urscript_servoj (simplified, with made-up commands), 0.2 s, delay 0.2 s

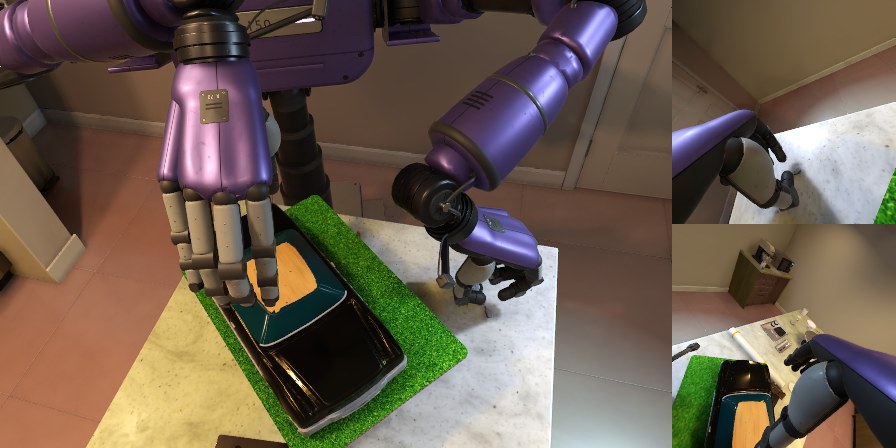R joints 118 6 -80 72 -105 94 -115, 831 55 402, 0 0 -100, 100 0 0, 168, tips 26 -18 216, 37 182 218, 7 183 219, -22 184 213, -49 181 180. L joints 119 37 -124 100 92 -100 154, 734 432 39, 1 -5 -100, 14 -99 6, 9, tips 29 -57 196, 30 -108 198, 11 -76 130, -17 -70 116, -37 -69 105. Torso joints 418. Camera 1324 197 971, -66 -6 -75, 2 100 -9
right: servoj([2.0597, 0.1060, -1.3945, 1.2627, -1.8396, 1.6414, -2.0154])
right: rq_move(0)
right: set_thumb([0.026, -0.018, 0.216])
right: set_index([0.037, 0.182, 0.218])
right: set_middle([0.007, 0.183, 0.219])
right: set_ring([-0.022, 0.184, 0.213])
right: set_little([-0.049, 0.181, 0.180])
left: servoj([2.0782, 0.6410, -2.1558, 1.7407, 1.6067, -1.7459, 2.6850])
left: rq_move(241)
left: set_thumb([0.029, -0.057, 0.196])
left: set_index([0.030, -0.108, 0.198])
left: set_middle([0.011, -0.076, 0.130])
left: set_ring([-0.017, -0.070, 0.116])
left: set_little([-0.037, -0.069, 0.105])
set_torso([0.418])

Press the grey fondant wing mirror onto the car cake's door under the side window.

left: servoj([2.0409, 0.6296, -2.1588, 1.7068, 1.5828, -1.7239, 2.6766])
left: set_thumb([0.029, -0.056, 0.196])
